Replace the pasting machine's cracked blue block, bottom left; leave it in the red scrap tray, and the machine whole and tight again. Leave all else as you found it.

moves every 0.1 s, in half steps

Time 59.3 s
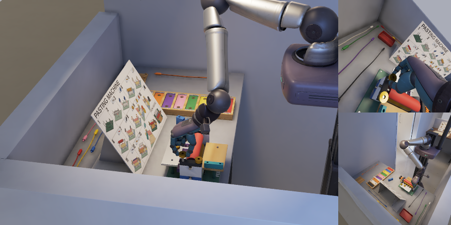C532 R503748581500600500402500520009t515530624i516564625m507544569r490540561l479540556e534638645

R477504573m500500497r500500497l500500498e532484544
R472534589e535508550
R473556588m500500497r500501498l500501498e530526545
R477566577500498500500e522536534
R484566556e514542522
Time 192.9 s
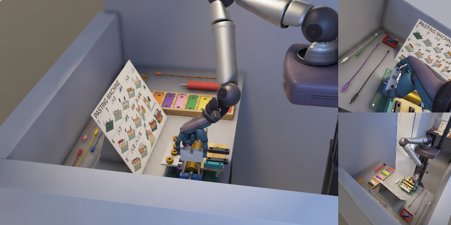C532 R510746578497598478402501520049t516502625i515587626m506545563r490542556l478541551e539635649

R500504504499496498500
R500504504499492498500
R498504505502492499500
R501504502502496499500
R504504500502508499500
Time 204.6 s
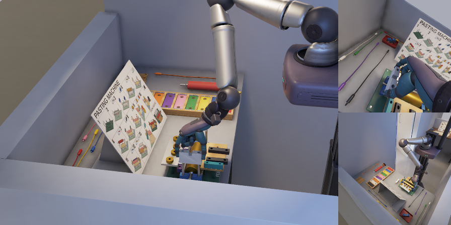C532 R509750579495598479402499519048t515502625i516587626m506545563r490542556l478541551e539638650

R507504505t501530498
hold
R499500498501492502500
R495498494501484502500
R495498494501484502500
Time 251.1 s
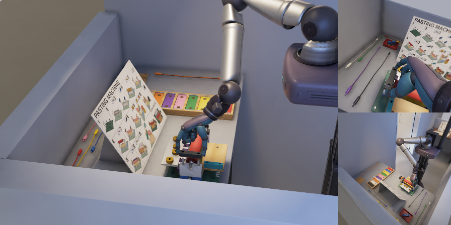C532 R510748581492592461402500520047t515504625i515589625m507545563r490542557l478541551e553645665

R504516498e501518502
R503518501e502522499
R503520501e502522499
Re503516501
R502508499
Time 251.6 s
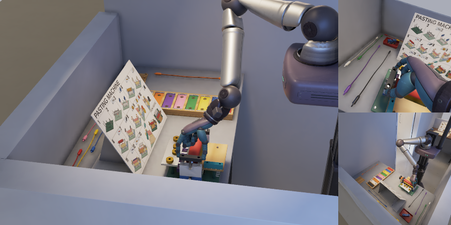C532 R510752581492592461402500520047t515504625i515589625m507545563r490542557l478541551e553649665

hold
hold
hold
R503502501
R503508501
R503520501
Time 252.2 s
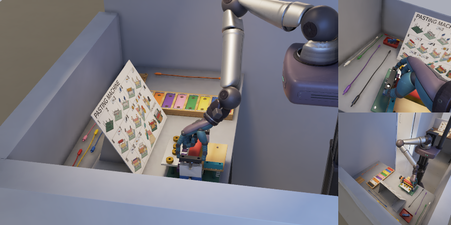C532 R510753581492592461402500520047t515504625i515589625m507545563r490542557l478541551e553650665

R502530499
R502526499
hold
hold
R503502501
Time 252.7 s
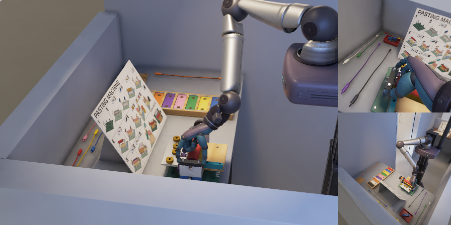C532 R510757581492592461402500520047t515504625i515589625m507545563r490542557l478541551e553654664

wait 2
R503500501t501515500i501485500
R502498499t499500500i500499500
R502496499t500498500i500502500
R502488499t500496500i500504500
R500454500504500500500t500493500i500507500m500499503r500500502l500500502
R495422503508500498500t499494500m500500506r500499504l500499504e482416491
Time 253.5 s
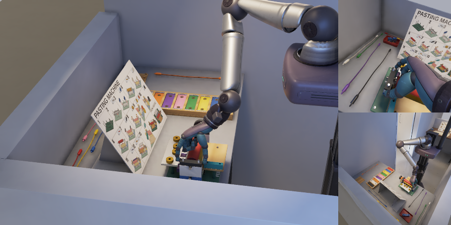C532 R510755581492592462402500520056t516499625i515595625m507544564r490542557l478541552e553652664

R471424514521500496500t499497500i500503500m500500506r500499503l500499503e460388466
R447452524530500494500m500500506r500499506l501498503e445394440
R426490535538498492500t500501500m500499505l501499503
R418516537541498493500r500499505l501499504
R425542533543498492500m500500502r500500502l500500502
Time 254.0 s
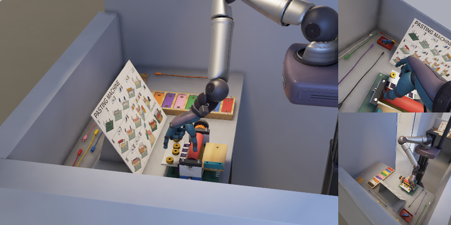C532 R500747588497598481402500519059t515496624i515598625m507543573r490540565l479539558e542632653

R441558525539500494500r500500501l500500502e436510405
R465548515529500494500e457518437
R484528508e477518464
hold
hold
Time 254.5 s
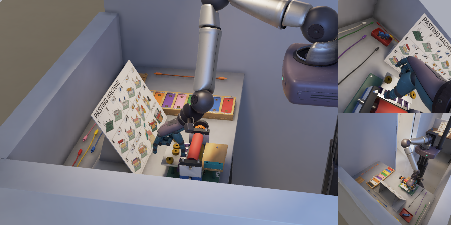C532 R492756592501600500402501519059t515497624i515598625m507544574r490540566l478539560e533633640

R503498501
hold
R503502501t500512500i500488500
R503510501
R503518501t500511500i500489500
R503520501t500510500i500489500
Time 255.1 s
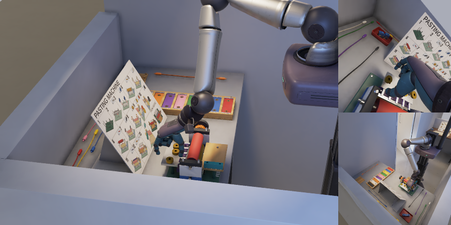C532 R492757592500600500402500519041t515508625i515586625m507544574r490540566l478539560e533634640

R503520501t500510500i500488500
R503518501t500510500i500490500
R503516501t500507500
R503516501t500504499i500493499l501500499
R503514501t500502500i500499500l501500500
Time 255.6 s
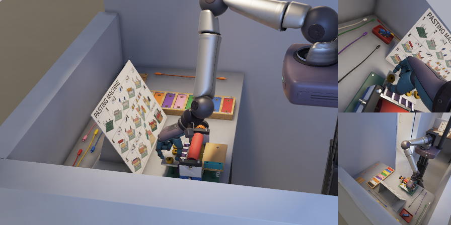C532 R492761592500600500402500519021t515521624i515571625m507544574r490540566l478539560e532638639

R503512501
R502508499
hold
hold
R503500501
hold
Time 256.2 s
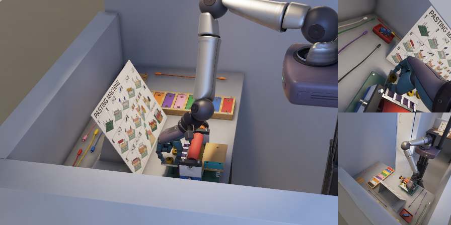C532 R492763592500600500402500519021t515522625i515572626m507544574r490540566l479539560e532640639

hold
Rt500511500i500494500
hold
Rt500506500i500494500
Rt500500499i500496500
Rt501508498i501491498l500500499
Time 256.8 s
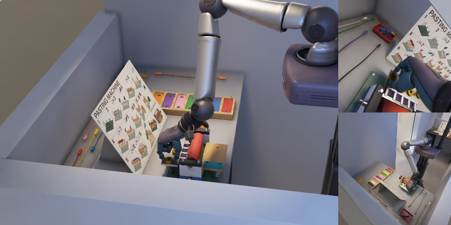C532 R492763592500600500402500519011t515529625i515567626m507544574r490540566l479539560e532640639

Rt501516495i502485495m500500497r500500497l500500498
Rt502522493i503481493l501500497
Rm500500497r500500497
R504480500t502521493i503481494m500500497r500500497l501501497
R506450499m500500497e507462505
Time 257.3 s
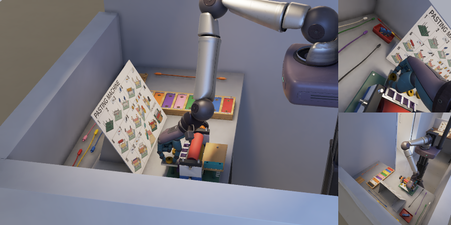C532 R492763592500600500402500519009t515531624i516565625m507544570r490540562l479539556e532639639

R524422490m500500497r500500497l500500498e512436510
R551414476m500500497r500501497l500500498
R579420462
R599432452m500500497r500501497l500501498
R603460450e494492483
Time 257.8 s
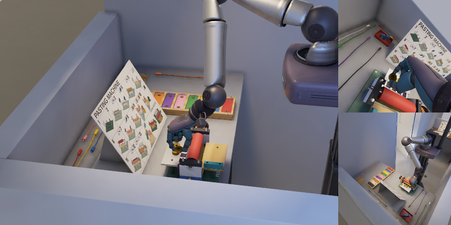C532 R503747586500600500402500519008t515531624i516565626m507544565r490541558l479540553e534627639

R595496454e485530479
R573520467m500501498r500501499l500501499e483548480
R544520480e487536488
hold
hold
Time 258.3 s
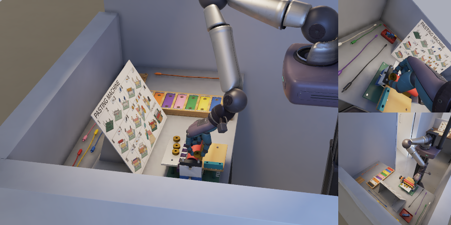C532 R516748579500600500402500519009t515531624i516565626m507545563r490542556l478541551e531633636

hold
hold
R505498497
R507500496
R509508495
R505516497
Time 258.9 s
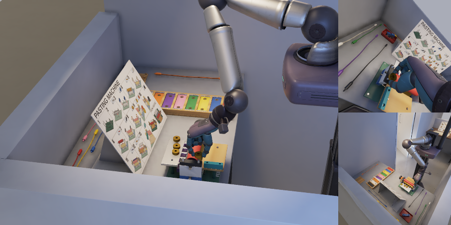C532 R517748579500600500402500519009t515531624i516565626m507545562r490542556l478541551e531634636

R504522498
R503524501
R503518501
hold
hold
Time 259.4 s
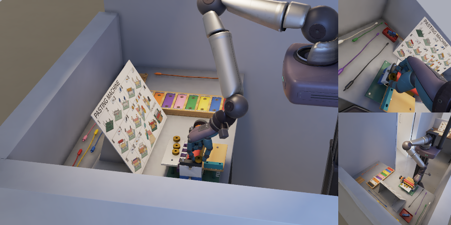C532 R517753578500600500402500519009t515531624i516565625m507545562r490542556l478541551e530637635

hold
Rt501510497i501490497
Rt500499500i500499500
R502498499t500498500i500502500
R501498493t500497500i500503500
R495496473
R494496461
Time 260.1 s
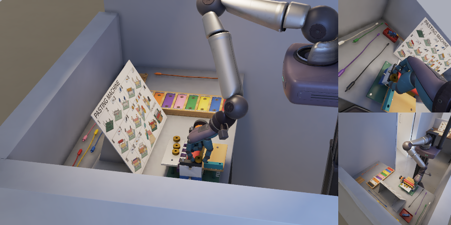C532 R517752576500600500402500519014t515528624i515569626m507545562r490542556l478541551e530638634

R515496481t500498500i500499500m500499505r500499502l501498502
R535498520i500499500m500498507r500498506l501498505e508506521
R527498567m500498508r500500505l500498505
R500500588m499500506r500500503
R472500550i499493499r500500502l500500502
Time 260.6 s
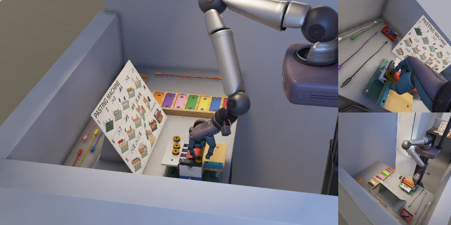C532 R519752582500600500402500519016t515526624i515571626m507543571r490541562l478539556e531636637

R451500482r500500502l501500502
R466498421i500499500m500500501r500500502e471516438
R499500404m500500501r500500502l500500502
R535498449t508505500m500500501
R554498518t506507500r500500502
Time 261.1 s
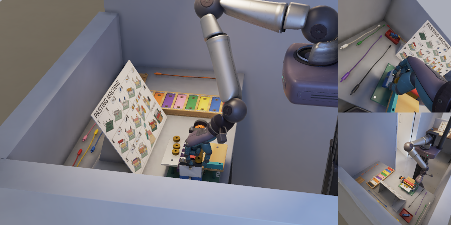C532 R517753572501600500402501519015t515525624i515568626m506543573r490541565l478539559e528638630

R539498581t502502500e527486558
R505498598t499500500e536472571
R472500555t499499500
R453500481m500500501
R466498419
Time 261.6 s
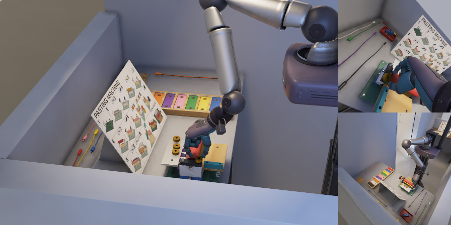C532 R514752582500600500402500519016t512524625i515568626m506543574r490541566l478539559e531634637

R499500402e467532427
R534498447t508504500
R552500519t506506500
R539498581t501502500
R507498597
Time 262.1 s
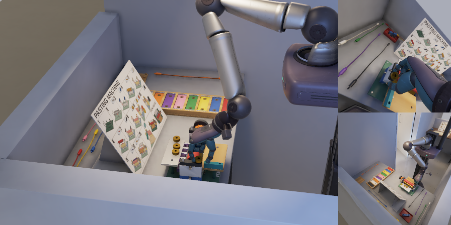C532 R519752579500600500402500519017t516526625i516573626m506543574r490541566l478539559e529637633

R473500554t499500500i499495499
R451498482e494494483
R465500421
R499500404
R536498448t508504500
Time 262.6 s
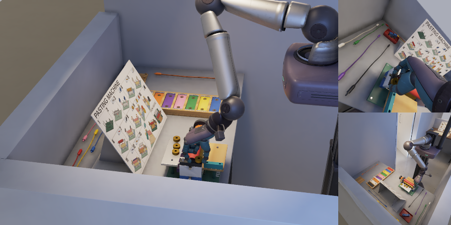C532 R514752573500600500402500519018t512523625i515568626m506543574r490541566l478539559e528636630

R554498518t507507499
R538498579t502502500e526488561
R505498598
R472502555t499499500
R451500482
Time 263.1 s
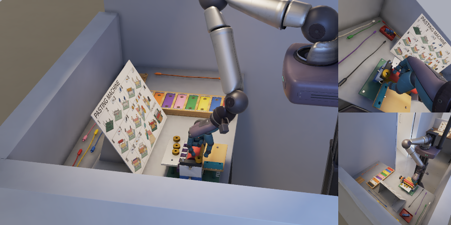C532 R518752585500600500402500519015t516526625i515569626m506543574r490541566l478539559e531634637

R466500419
R499498402e469528430
R535498446t508505500e484526463
R554500518t506507500e505516515
R539498581t501502500
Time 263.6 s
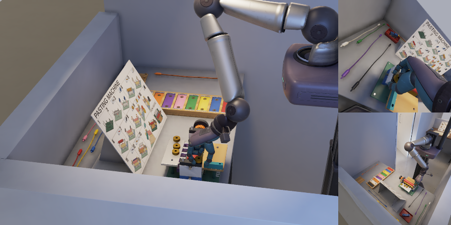C532 R519753575500600500402500519015t516526625i515569626m506543574r490541566l478539559e528637628

R505498598
R472500555
R451498482i500496499
R467500421i500499500e473514438
R499498404e471530429
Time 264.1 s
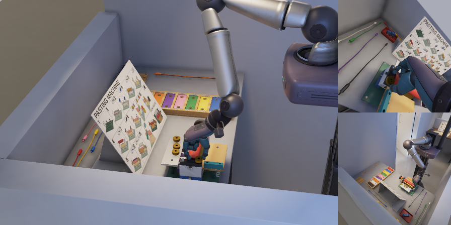C532 R514753578501600500402501519021t508519625i515568626m506543574r490541566l478539559e529633632

R534498447
R554500518t506506500
R539498581t502502500
R507498597t500500499
R472500555t499500500i499494499
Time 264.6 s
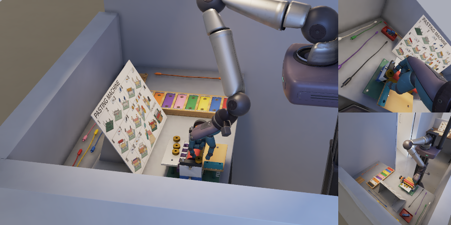C532 R519753584500600500402500519015t516526624i515570626m506543574r490541566l478539559e530634633

R452498484e495492487
R467498431
R499500418
R512498436t507504500
R511500465t508507499
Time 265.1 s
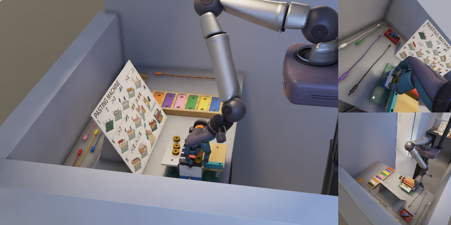C532 R515753573501600500402500519015t515525625i515568626m506543574r490541566l478539559e527635627

Rt502502500
R504498500
Rt499499500
hold
R515498512
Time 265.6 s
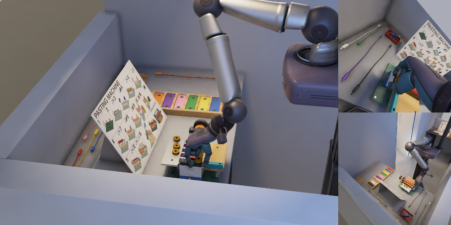C532 R515753572500600500402500519015t516526625i515568626m506543574r490541566l478539559e527635626

R537498533
R541498562
R518498589e530480568
R486502574i499497499
R459500516i500493499
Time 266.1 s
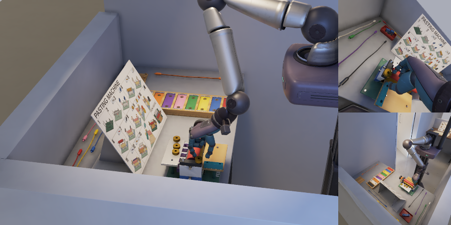C532 R518753584500600500402500519015t515526624i515569625m506543574r490541566l478539559e530633634

R453500447i500498500
R480498403
R518498421e477530442
R547498483t508508500i500501500
R549500553t502503500
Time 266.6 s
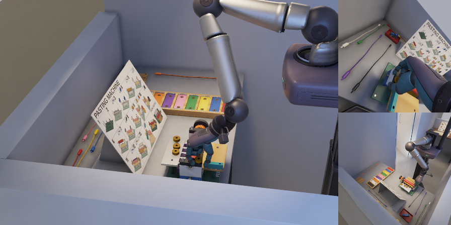C532 R518753574500600500402500519015t516526625i515568626m506543574r490541566l478539559e527635625

R523498598
R486498579
R460500518i499493499
R456500448i500497500e484504459
R483500403i500499500e472524431
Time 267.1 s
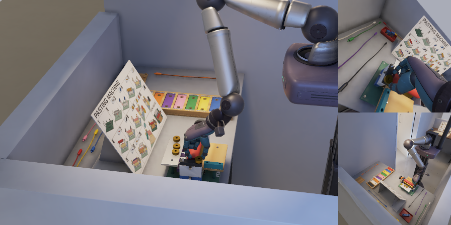C532 R514753580501600500402501519018t508522625i515568626m506543574r490541566l478539559e529631631

R518498421
R546498481t508507499
R549500553
R523498598t500501500
R486498579t499499500
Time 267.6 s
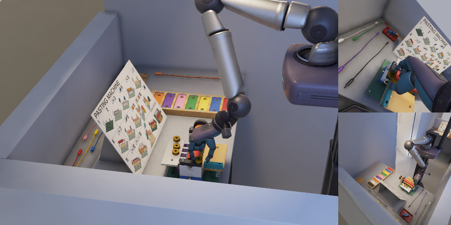C532 R519753582500600500402500519016t516526624i515571626m506543574r490541566l478539559e528633629

R458500519i499493498e506486508
R456500448i500498499e485504461
R481500404e473522433
R520498420
R546498481t509507500
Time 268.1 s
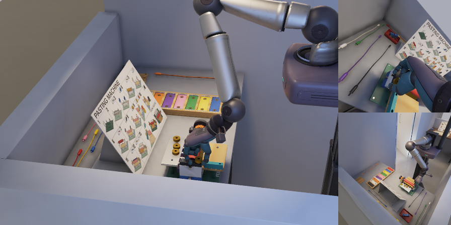C532 R515753573501600500402501519017t513523624i515568625m506543574r490541566l478539559e527633625

R549498553
R523498598t501501500
R487498581t499500500i499499500
R460500518i499494499e506488508
R456500448
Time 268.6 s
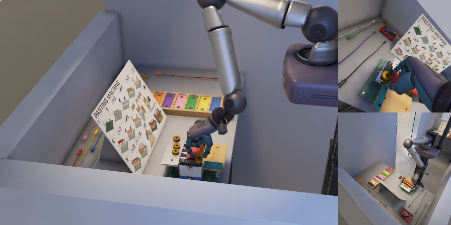C532 R516753583500600500402500519015t515526624i515568625m506543574r490541566l478539559e529631632

R480500403i500499500
R518498421
R548498480t509507500
R549498553e514504536
R523498598t501501500e528484573
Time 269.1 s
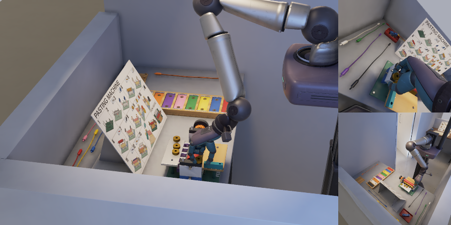C532 R519753576500600500402500519017t516526624i516573626m506543574r490541566l478539559e527633624

R485498581t499500500
R460500518
R456500448
R482500402
R518498421e479524441
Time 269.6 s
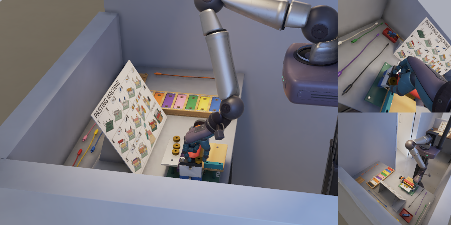C532 R514753575501600500402501519020t510520625i515568625m506543574r490541566l478539559e527631625

R546498481t509507500e495524491
R549500553t503503500e513504543
R523498598
R487498581
R460498518t499500500
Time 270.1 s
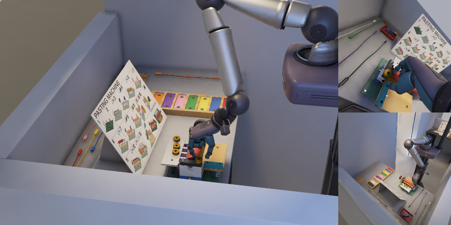C532 R518753584500600500402500519015t516526624i515569625m506543574r490541566l478539559e529631630

R456498448
R480498403e475520428
R518498421e480526443
R546498481t509507500e494518488
R549500553e511500535
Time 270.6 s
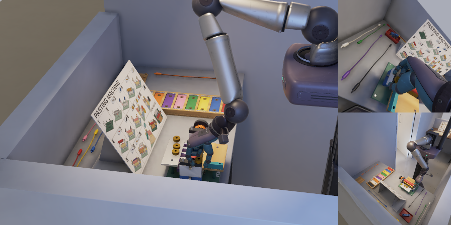C532 R518753573501600500402500519015t515525625i515568625m506543574r490541566l478539559e526632621

R523498598t501501500e526482570
R487498581
R461500520500502500500
R457498455
R483500419
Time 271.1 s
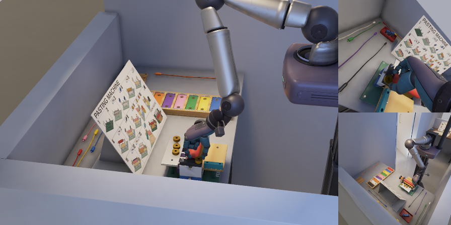C532 R514753581500600500402500520017t508523624i515568625m506543574r490541566l478539559e528629627

R511498438
R521498480t512504500
R518500522t508505499
R513500529t501501500
R507498519
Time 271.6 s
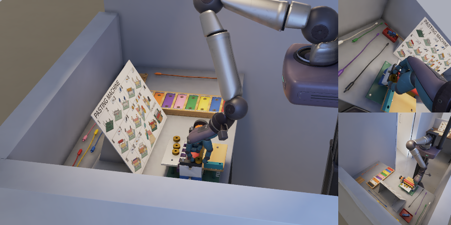C532 R517753578500600500402500520014t517526624i515568625m506543574r490541566l478539559e527631623

Rt498499500
hold
hold
Rt500505500i500495500
Rt500504500
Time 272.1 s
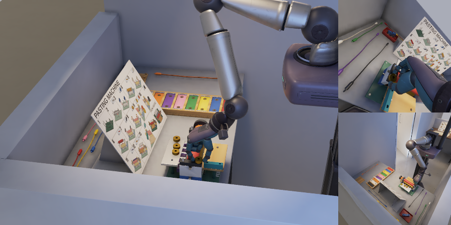C532 R517753578500600500402500520012t515528624i515566626m506543574r490541566l478539559e527630624

Rt500504500i500495500
Rt500505499i501494499
Rt501517495i502483494m500500497r500500498l501501498
Rt503527490i505473489r500500497
R501500502500512500500t503529488i505472487m500500497l501500497e499510503
R503498501500534500500t503530488i506471487m500500497r499500497l500500498
R503498501500554500500m500500497r499500497l500500498
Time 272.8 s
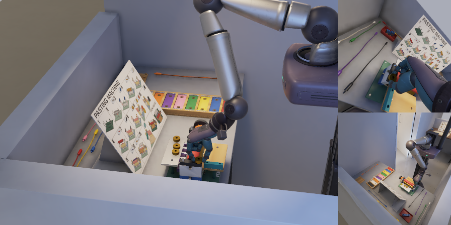C532 R517753578500600500404500526008t515530624i516563625m506543571r490541563l479540556e527632624

R503498501500566500500m500500497r500500497l500500498
R504498503500570500500i505473488m500500497r500500497l501501498e494542488
R504498504500572500500t508527490i505475490m500500497l500501498
R504498504500564500500t509525491i504476491m500500497r500501497l500501498
R504498504502550499500t510524491i503477491m500500497l500500498
